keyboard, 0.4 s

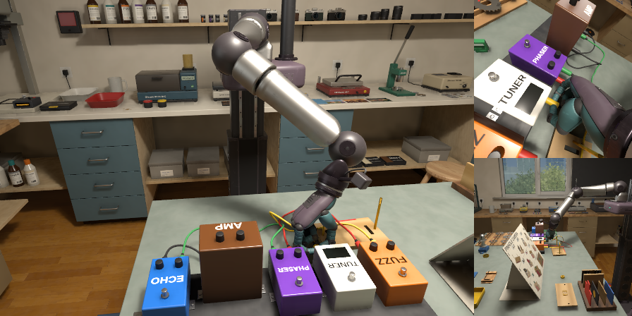R 171 464 520, 24 95 -22, -97 21 -15, 0, tips 16 36 105, 18 57 108, 7 45 63, -10 43 56, -22 42 51. Base. Camera 499, -1 41 91, 100 1 0

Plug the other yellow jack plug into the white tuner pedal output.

> a2 w5 x1
